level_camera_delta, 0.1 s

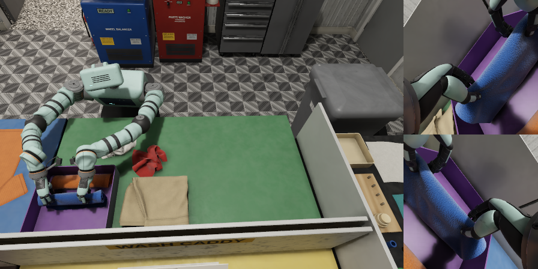R -595 1044 385, 1 100 -7, 21 -7 -97, 18, tips 13 24 105, 17 54 105, 3 55 105. L -447 1045 393, 0 100 -7, 10 7 99, 17, tips 13 -25 105, 18 -54 105, 4 -54 106. Base. Camera 1953, 4 81 58, 100 -5 0

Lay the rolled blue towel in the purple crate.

R500512508506500501497t500502500i500499499m500500500 L500513509506500501497t499497499i500501500m500501500 B500500500
